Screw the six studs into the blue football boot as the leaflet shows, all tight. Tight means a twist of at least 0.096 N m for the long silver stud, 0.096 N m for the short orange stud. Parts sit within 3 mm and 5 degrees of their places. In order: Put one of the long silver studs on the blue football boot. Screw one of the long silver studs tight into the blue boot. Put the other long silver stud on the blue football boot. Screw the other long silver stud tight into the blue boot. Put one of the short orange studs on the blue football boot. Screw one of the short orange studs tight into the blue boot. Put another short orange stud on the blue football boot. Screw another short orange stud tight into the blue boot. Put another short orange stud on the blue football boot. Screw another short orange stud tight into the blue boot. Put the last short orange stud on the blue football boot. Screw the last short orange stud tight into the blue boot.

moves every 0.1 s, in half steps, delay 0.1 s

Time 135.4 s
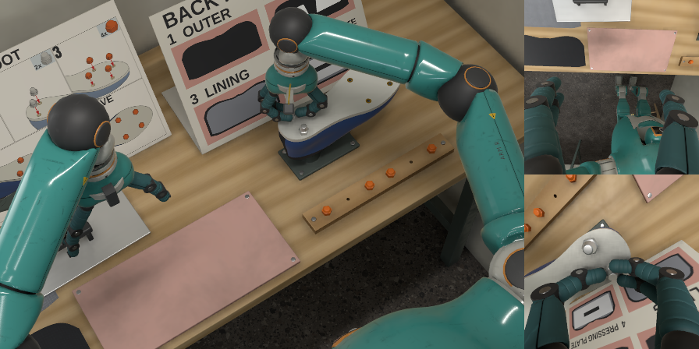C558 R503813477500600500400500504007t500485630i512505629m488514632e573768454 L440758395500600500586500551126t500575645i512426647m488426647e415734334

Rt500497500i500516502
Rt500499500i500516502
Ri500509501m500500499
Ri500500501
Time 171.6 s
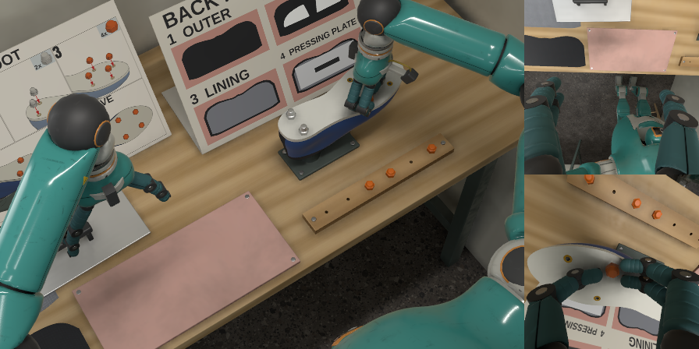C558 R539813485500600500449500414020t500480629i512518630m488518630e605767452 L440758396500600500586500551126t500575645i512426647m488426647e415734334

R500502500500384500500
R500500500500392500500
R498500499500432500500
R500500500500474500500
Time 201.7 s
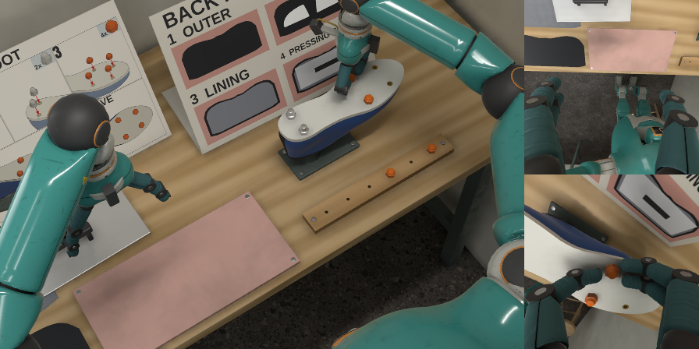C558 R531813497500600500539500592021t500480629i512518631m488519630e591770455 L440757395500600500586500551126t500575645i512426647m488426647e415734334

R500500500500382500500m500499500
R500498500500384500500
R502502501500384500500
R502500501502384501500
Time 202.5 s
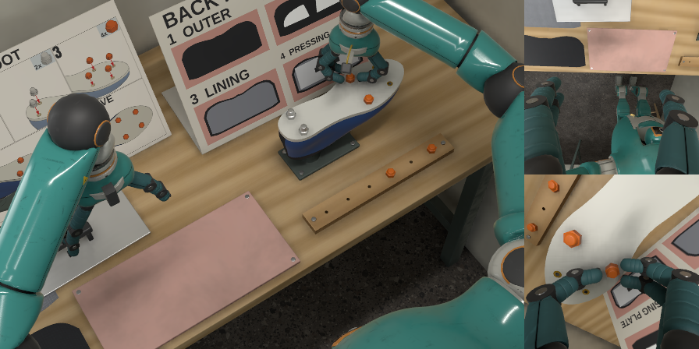C558 R531813497500600500401500511021t500480629i512518631m488518630e592769455 L440757395500600500586500551126t500575645i512426647m488426647e415734334

R500500500501384498500
R499498502503384499500e500492500
R497498501502386501500
R500500500500384500500
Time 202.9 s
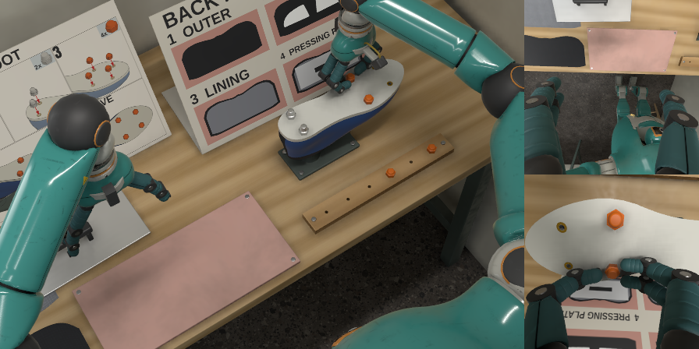C558 R531813497500600500428500431021t500480629i512518631m488518630e591769455 L440758396500600500586500551126t500575645i512426647m488426647e415734334

R500500500500384500500
R500500500500384500500
R498500499500392500500e498494499
R498502499500432500500
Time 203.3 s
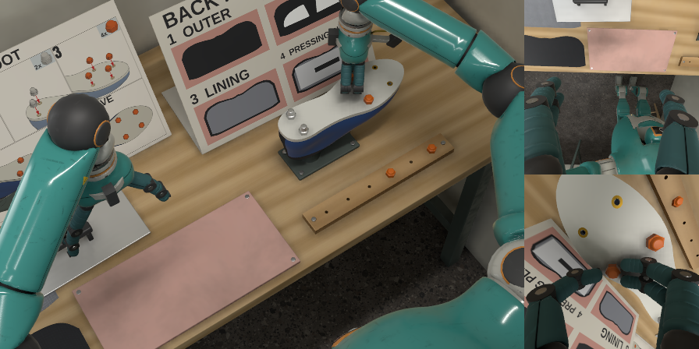C558 R531813497500600500506500400021t500480629i512518631m488518630e591769455 L440757396500600500586500551126t500575645i512426647m488426647e415734334

R500500500500476500500
hold
hold
R500498500500482500500t500504500i500495499m500496500
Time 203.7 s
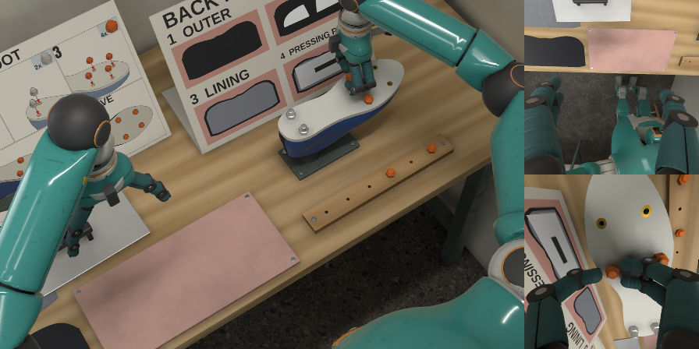C558 R531813497500600500536500407021t500480629i512518631m488518630e591768454 L440758396500600500586500551126t500575645i512426647m488426647e415734334

R500498500500468500500t500505500m500495500
R500500500500476500500i500495500m500495500
Rt500503500i500495500m500495500
R500500500t500503500i500495500m500495500
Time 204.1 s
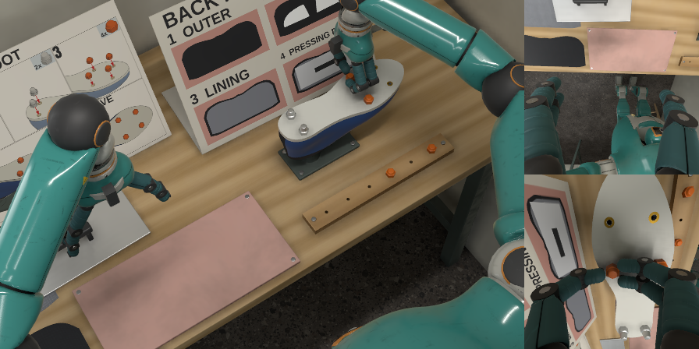C558 R531813497500600500550500413012t500485629i512514630m488514630e591768454 L440758396500600500586500551126t500575645i512426647m488426647e415734334

R500500500500502500500t500503500i500495500m500495500
R500500500500504500500t500499500i500495500m500495500
R499502502500506500500i500500499m500494500
R499502502500512500500i500501499m500493499
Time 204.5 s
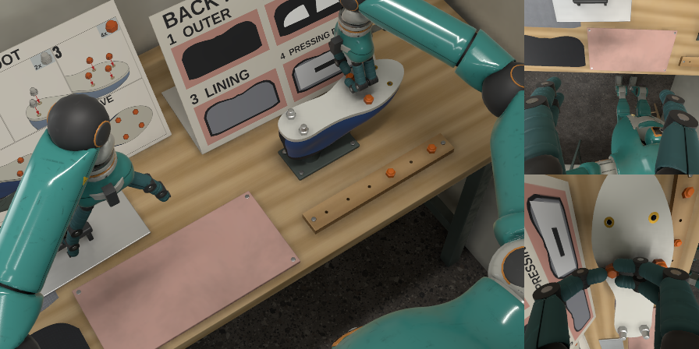C558 R531813497500600500549500413007t500486630i512510631m488511632e591768454 L440757395500600500586500551126t500575645i512426647m488426647e415734334

R499502502500522500500t500502499i500498499m500498498
R501502503500556500500t500504499i500496499m500497497
R501502503500592500500t500506497i500494498m500495496
R501502503500608500500
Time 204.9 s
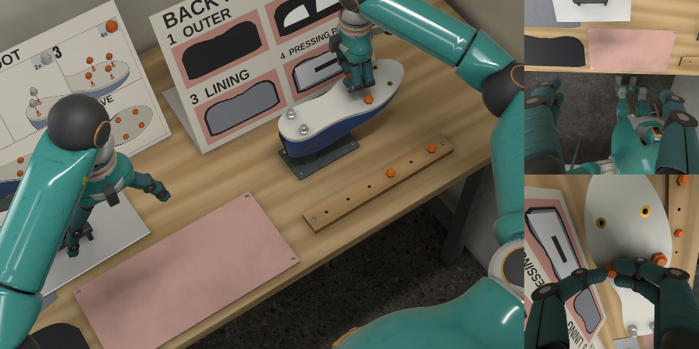C558 R531813497500600500536500407007t500485629i512510631m488510632e591769455 L440758395500600500586500551126t500575645i512426647m488426647e415734334

R501502503500610500500m500493496e499496502
R501502503500610500500
R501502503500612500500
R501502503498612499500i500494497
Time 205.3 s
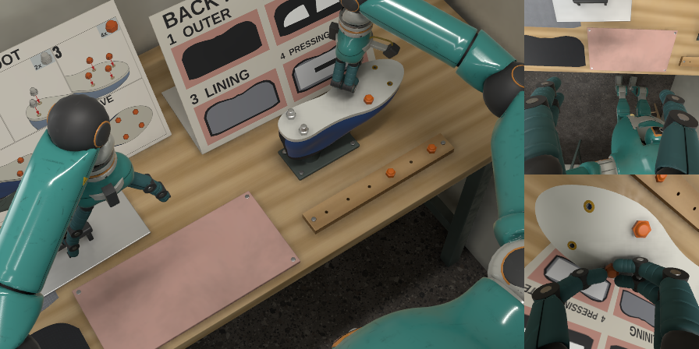C558 R531813497500600500451500413007t500486629i512510631m488511632e592769455 L440758395500600500586500551126t500575645i512426647m488426647e415734334

R501502503498612499500
R501502503500612500500e500496500
R501502503500612500500
R501502503500612500500
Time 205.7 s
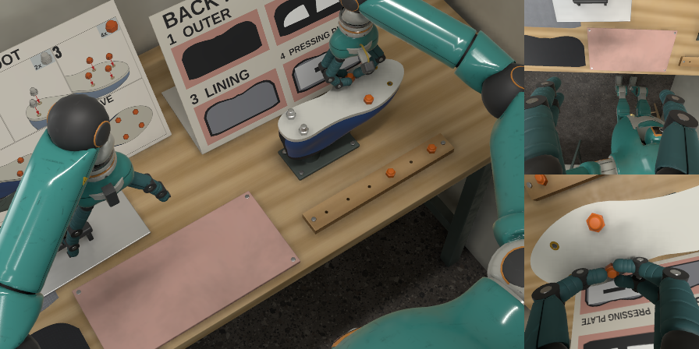C558 R531813497500600500402500478007t500486629i512510631m488510632e591769455 L440757395500600500586500551126t500575645i512426647m488426647e415734334

R502502501500612500500
R502502501500610500500
R502502501498610499500e500498500
R502502501498610499500
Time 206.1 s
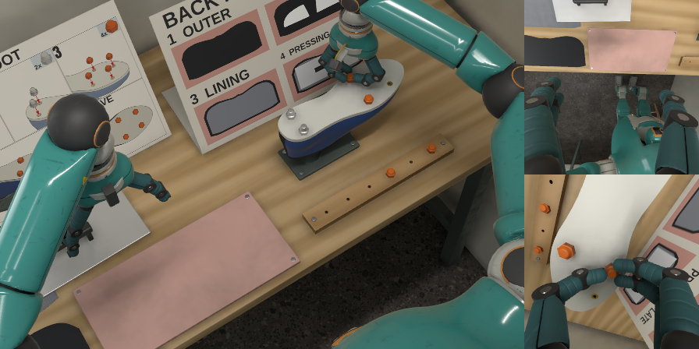C558 R531813497500600500412500548007t500486629i512510631m488510632e591770455 L440758395500600500586500551126t500575645i512426647m488426647e415734334

R500502500500610500500
R500502500500612500500
R500500500500610500500
R500500500500610500500e500498500
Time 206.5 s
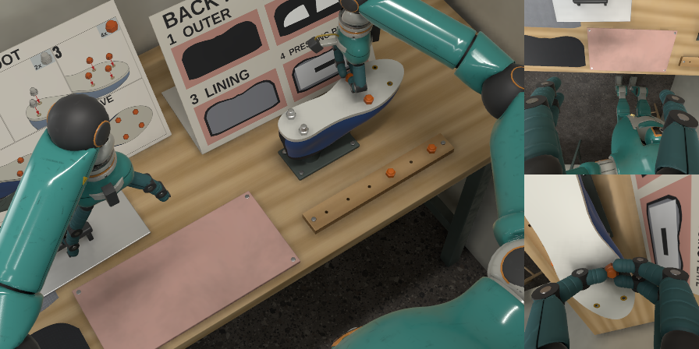C558 R531813497500600500487500599007t500486629i512510631m488510632e591770455 L440758395500600500586500551126t500575645i512426647m488426647e415734334

R500500500500610500500
R499500502500610500500
R499500502499610502500
R499500502499610502500e502498501
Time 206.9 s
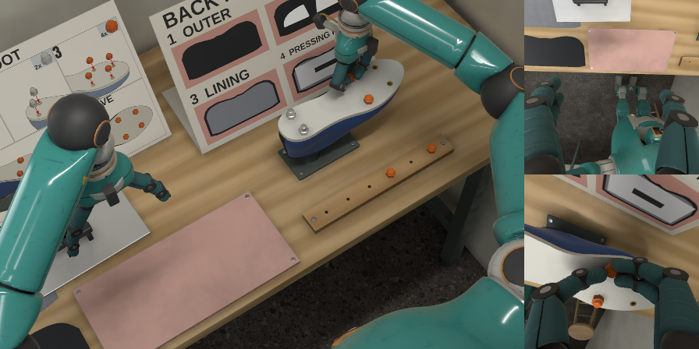C558 R531813497500600500564500577007t500486629i512510631m488510632e591770455 L440758396500600500586500551126t500575645i512426647m488426647e415734334

R499500502500610500500
R499500502500610500500
R499500502500602500500
R499500502500564500500m500495497
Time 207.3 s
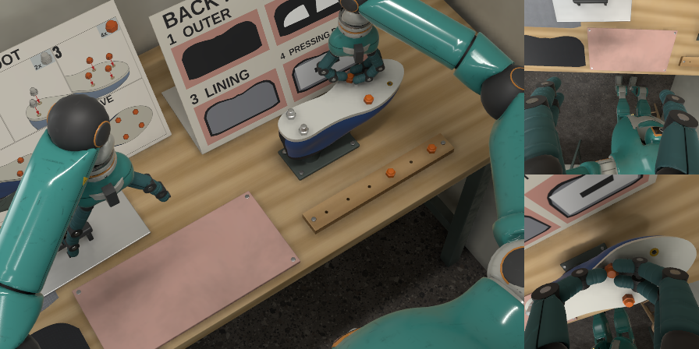C558 R531813497500600500600500506007t500486629i512509631m488510632e591771455 L440757395500600500586500551126t500575645i512426647m488426647e415734334

R499500502500524500500
R499500502500504500500
hold
Rt500504498i500495497m500496497
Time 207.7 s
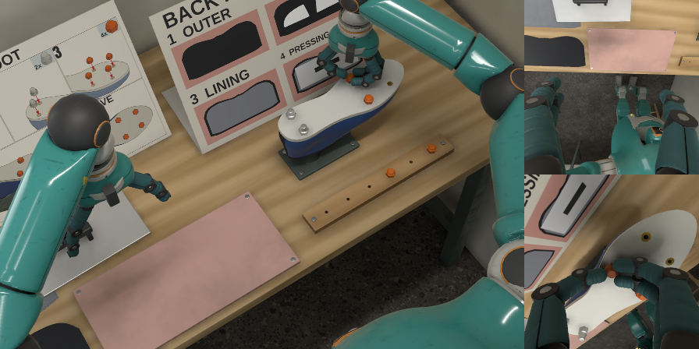C558 R531813497500600500597500476007t500486629i512510631m488510632e591771455 L440757395500600500586500551126t500575645i512426647m488426647e415734334

R499500502500496500500t500501499i500498499m500499499
R499500502500494500500t500499500i500501500m500501500
R499500502500490500500t500498500i500502500m500502500
R499502502500480500500t500496500i500504500m500504500
R500502500500444500500t500495500i500505500m500505500e500496500
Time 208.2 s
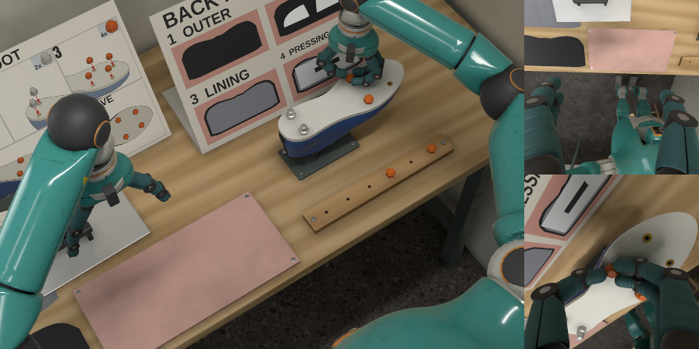C558 R531813497500600500598500480009t500485629i512510631m488511632e591771455 L440758395500600500586500551126t500575645i512426647m488426647e415734334

R500500500500406500500i500507500m500509499
R500500500500386500500m500507499
R501502498500382500500m500503499e502496501
R501500498500384500500
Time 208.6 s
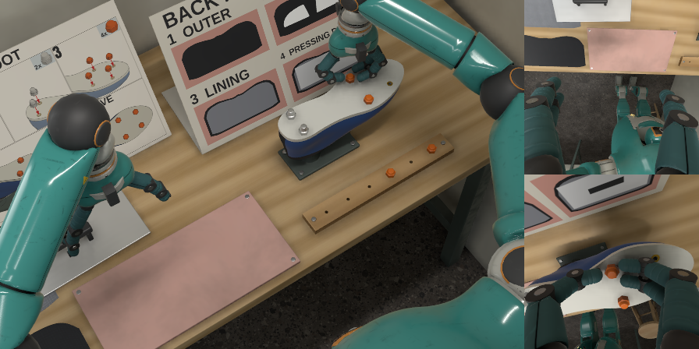C558 R531813497500600500592500539020t500480629i512517631m488519631e591771455 L440758396500600500586500551126t500575645i512426647m488426647e415734334

R500498500502384501500m500499500
R500498500502384501500
R502500501500382500500m500499500e503496499
R500500500500382500500
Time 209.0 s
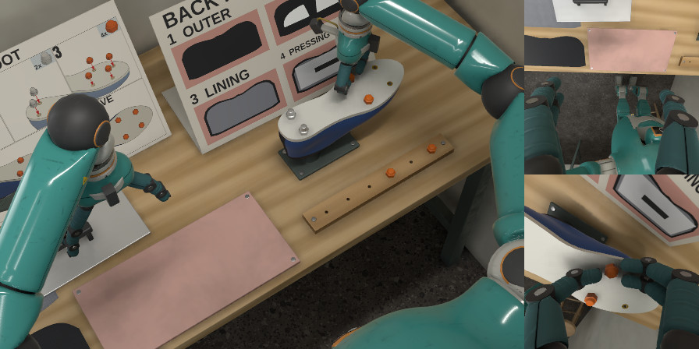C558 R531813497500600500529500596022t500480629i512518631m488519631e591770455 L440757395500600500586500551126t500575645i512426647m488426647e415734334

R500500500500384500500
R500502500500384500500
R502500501500384500500e502494501
R502500501500384500500
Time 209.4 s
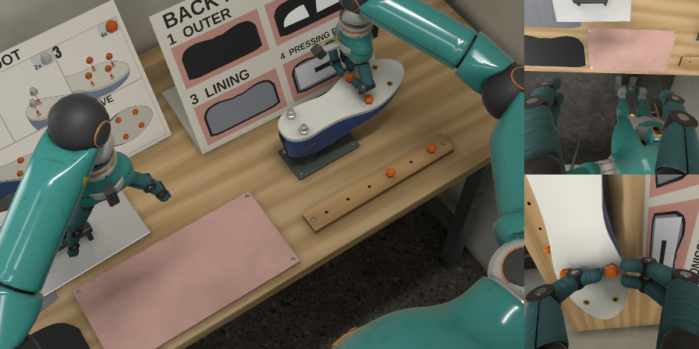C558 R531813497500600500445500583021t500480629i512518631m488519631e591770455 L440758396500600500586500551126t500575645i512426647m488426647e415734334

R502500501502384501500
R500498500502384501500
R500500500501384498500
R499500502501384498500e496494499
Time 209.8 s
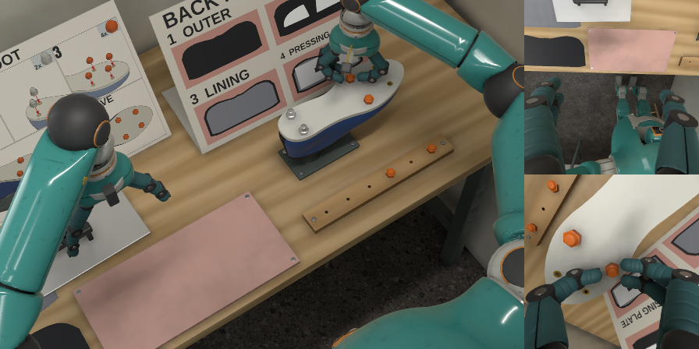C558 R532813497499600500401499511021t500480629i512518631m488518631e592770455 L440757395500600500586500551126t500575645i512426647m488426647e415734334

R499500502500384500500
R499500502500384500500
R500504500500384500500
R498500499500384500500
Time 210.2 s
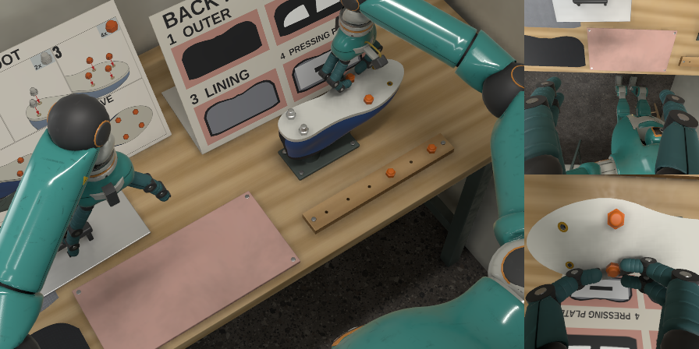C558 R532813498500600500427500431021t500480629i512518631m488518631e591769455 L440758396500600500586500551126t500575645i512426647m488426647e415734334

R500500500502384501500e502494501
R498500499502384501500
R500498500500392500500
R500500500500432500500
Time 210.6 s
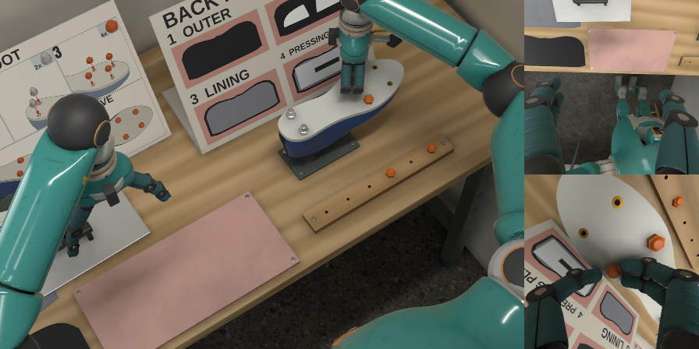C558 R531813498500600500506500400021t500480629i512518631m488518631e591769454 L440758396500600500586500551126t500575645i512426647m488426647e415734334

R500500500500476500500
R500500500
hold
Rt500504501i500495500m500496500
R498500499500494500500t500505501m500495500
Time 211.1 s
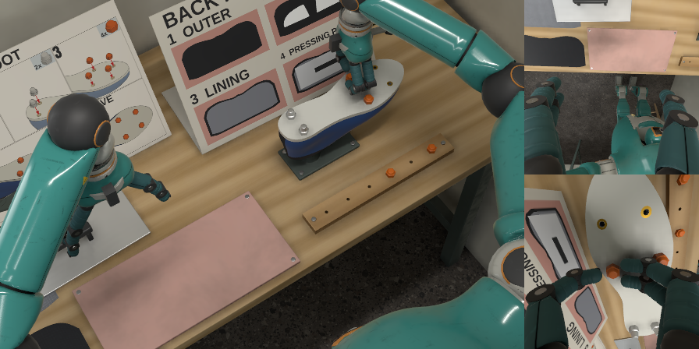C558 R531813498500600500536500407021t500480629i512518631m488518631e591769455 L440758396500600500586500551126t500575645i512426647m488426647e415734334

R498500499500490500500t500505500i500494500m500495500
Rt500504500i500494500m500495500
Rt500503500i500494500m500495500
Rt500503500i500494500m500495500
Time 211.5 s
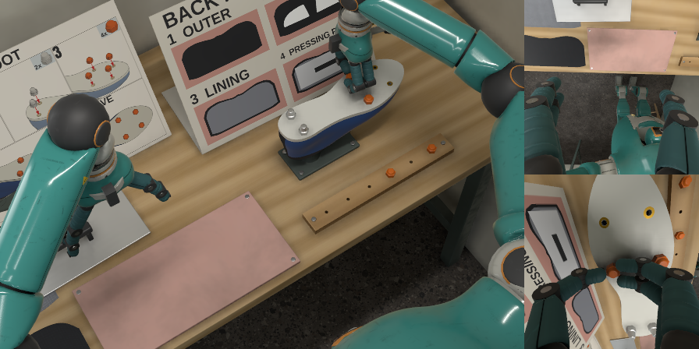C558 R531813498500600500540500408010t500485630i512512631m488513631e591769455 L440758396500600500586500551126t500575645i512426647m488426647e415734334

R500500500500502500500t500499499i500500499m500494499
R499502502500504500500m500494499
R499502502500506500500m500493499
R499502502500510500500t500503499i500496499m500497498
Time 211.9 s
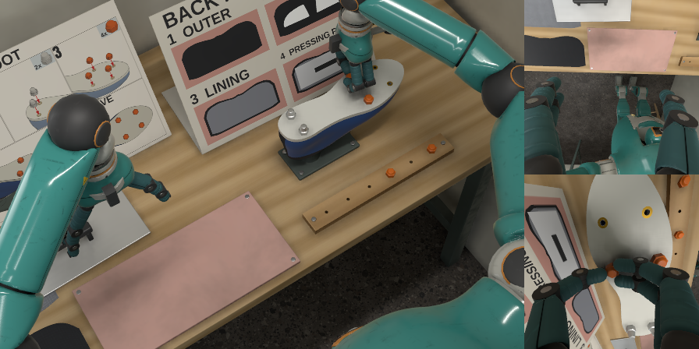C558 R531813497500600500538500408008t500485630i512511631m488510632e591769455 L440758395500600500586500551126t500575645i512426647m488426647e415734334

R501502503500522500500t500505498i500494498m500497497
R501502503500560500500t500506497i500493497m500496496
R501502503500598500500e502496501
R501502503500614500500t500505498
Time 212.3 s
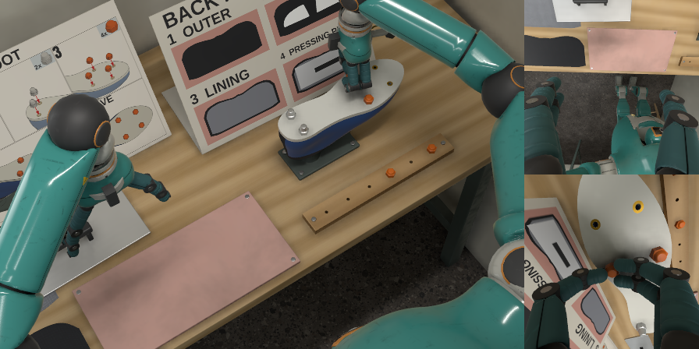C558 R531813497500600500517500401007t500486629i512511631m488510632e591769455 L440758395500600500586500551126t500575645i512426647m488426647e415734334

R501502503500616500500
R501502503498618499500
R502502501498618499500e500498500
R500502500500618500500
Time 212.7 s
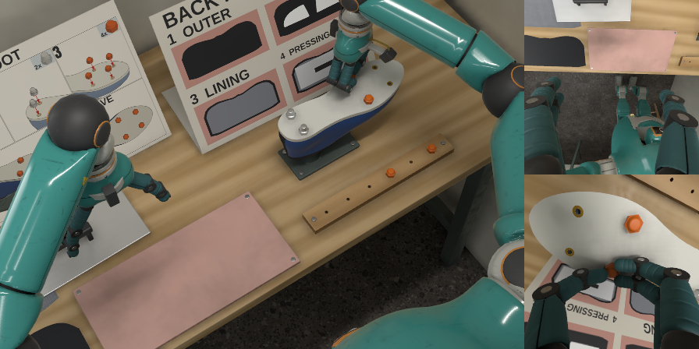C558 R531813497500600500445500417007t500487629i512511631m488510632e591769455 L440757395500600500586500551126t500575645i512426647m488426647e415734334

R500502500500616500500
R500502500500616500500
R500502500500616500500
R500502500499618502500e502498501
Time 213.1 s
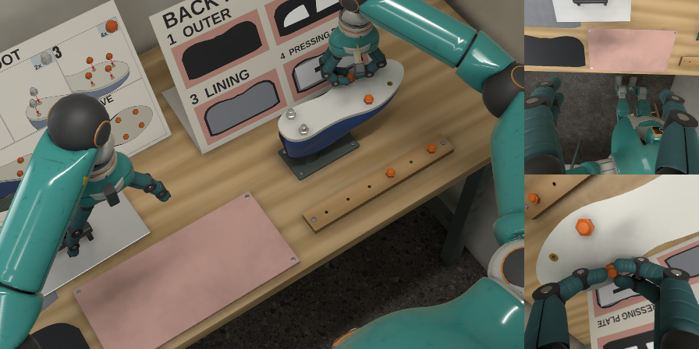C558 R531813497500600500400500500007t500487629i512511631m488510632e591769455 L440757395500600500586500551126t500575645i512426647m488426647e415734334

R500502500499618502500
R500502500500618500500
R500502500498616499500
R497502501498618499500e501498498
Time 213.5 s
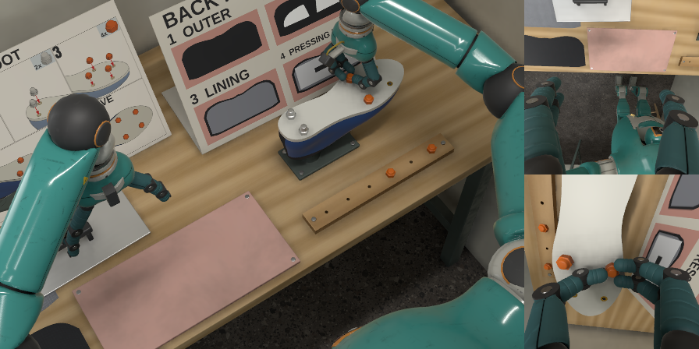C558 R531813497500600500436500577006t500487629i512511631m488510632e592770455 L440758395500600500586500551126t500575645i512426647m488426647e415734334

R497502501500618500500
R497502501500616500500
R499502502500616500500
R499500502500616500500
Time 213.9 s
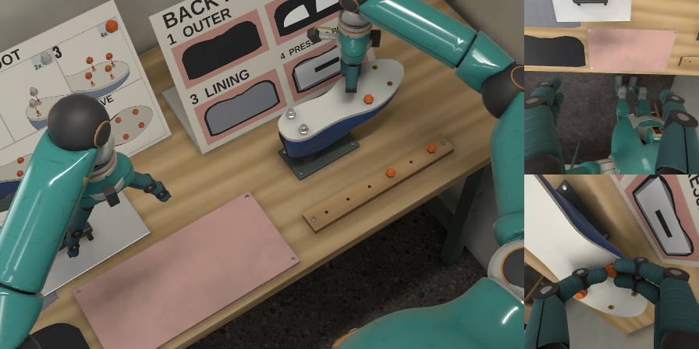C558 R531813497500600500519500598007t500486629i512511631m488510632e591770455 L440757395500600500586500551126t500575645i512426647m488426647e415734334

R497500501500616500500
R497500501500618500500e501498498
R499500502500616500500
R499500504500616500500
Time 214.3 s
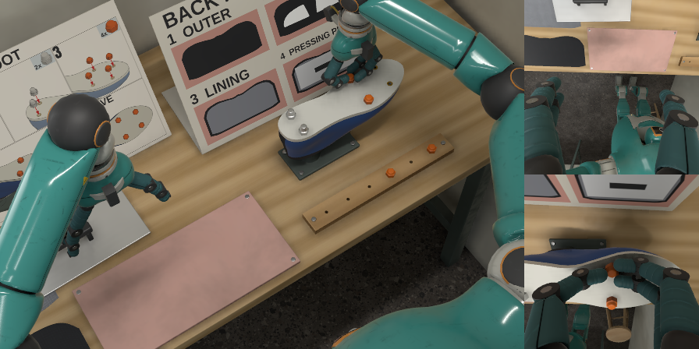C558 R531813497500600500582500558007t500486629i512511631m488510632e591770455 L440757395500600500586500551126t500575645i512426647m488426647e415734334

R499500504500608500500
R499500504500568500500t500505497i500493496m500496498
R499500502500526500500
hold
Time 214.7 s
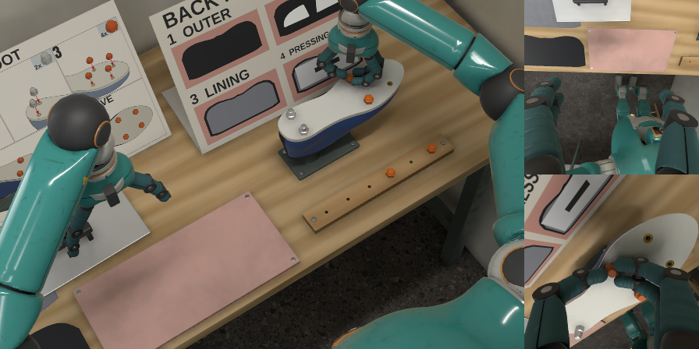C558 R531813497500600500598500481006t500487629i512511632m488510632e591771455 L440758395500600500586500551126t500575645i512426647m488426647e415734334

hold
R499502502500496500500t500504498i500494497
R499502502500494500500t500501499i500498499m500499499
R499502502500490500500t500499500i500501500m500501500
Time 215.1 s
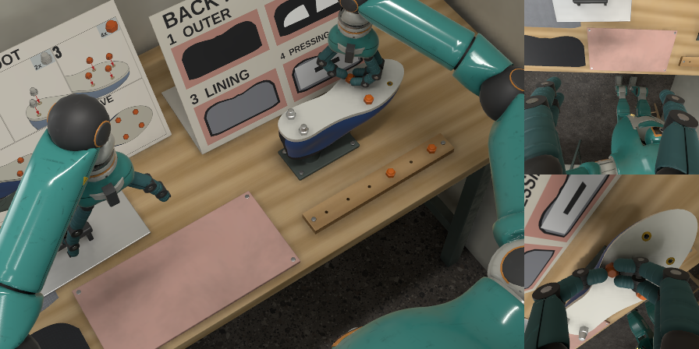C558 R531813497500600500597500476006t500487629i512511632m488510632e591771455 L440757395500600500586500551126t500575645i512426647m488426647e415734334

R499502502500480500500t500498500i500502500m500502500e502490501
R499502502500442500500t500496500i500504500m500504500
R501500503500404500500t500495500i500505500m500505500
R501498503500386500500t500496500i500506500m500509500
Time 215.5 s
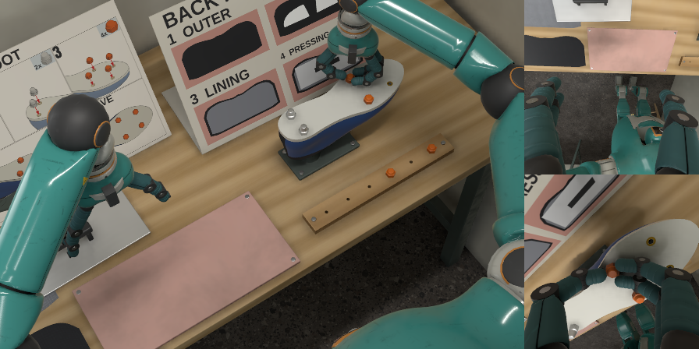C558 R531813497500600500600500498010t500485629i512513631m488511631e591770455 L440758395500600500586500551126t500575645i512426647m488426647e415734334

R500500500500382500500i500504499m500508499
R501500498500382500500m500504499
R501500498500384500500m500501500e503496499
R500500500500384500500m500499500
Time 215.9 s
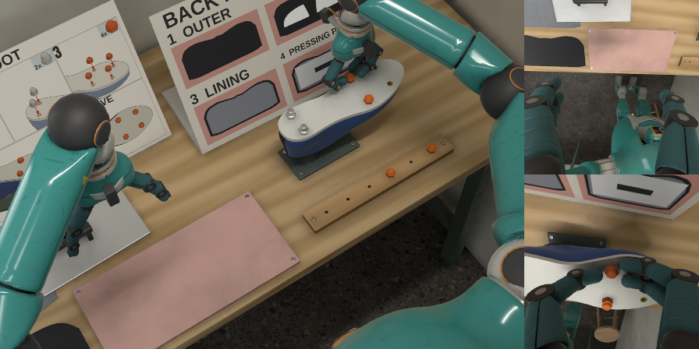C558 R531813497500600500566500575021t500481629i512518631m488520630e591771455 L440757396500600500586500551126t500575645i512426647m488426647e415734334

R500500500502384501500
R502502501500384500500m500499500
R502498501500384500500e504494499
R500500500500384500500
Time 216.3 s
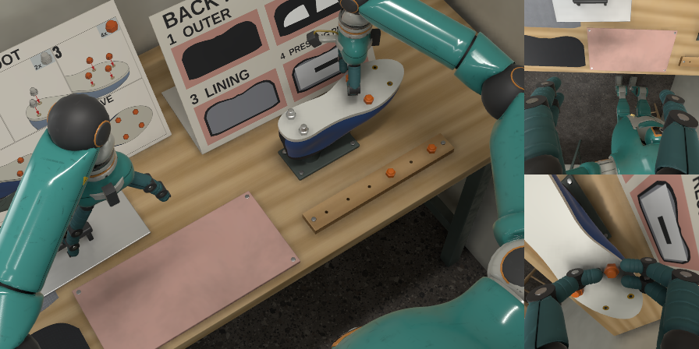C558 R531813497500600500486500599021t500480629i512518630m488519630e591770455 L440758396500600500586500551126t500575645i512426647m488426647e415734334

R500500500500384500500
R502500501500384500500
R502500501500382500500e503494499
R499500502500384500500
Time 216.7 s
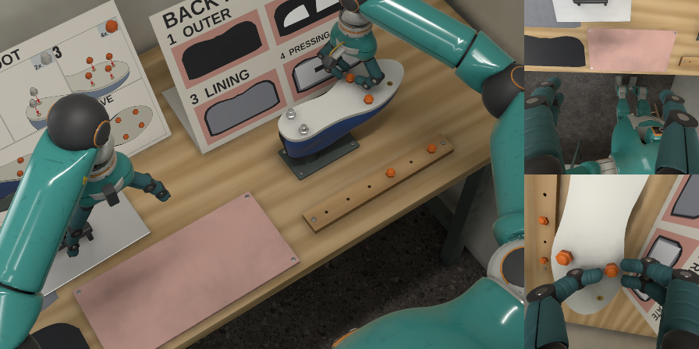C558 R531813497500600500415500553021t500480629i512518630m488519630e591770455 L440757395500600500586500551126t500575645i512426647m488426647e415734334

R499500502500384500500
R500502500500384500500
R500500500502384501500
R500500500502384501500e499494502
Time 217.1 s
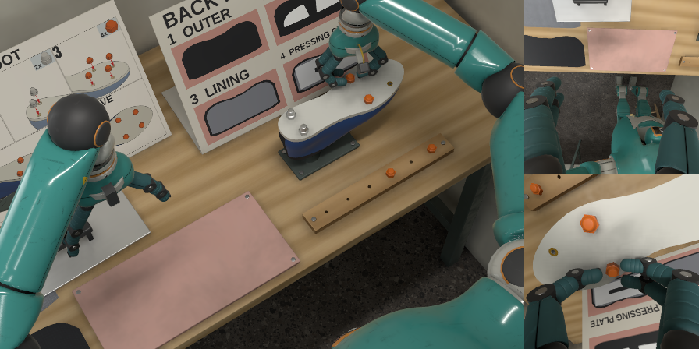C558 R531813497500600500405500469021t500480629i512518630m488519630e591769455 L440758396500600500586500551126t500575645i512426647m488426647e415734334

R499500502500386500500
R499498502500384500500
R498500499500382500500
R498500499502384501500e500496500
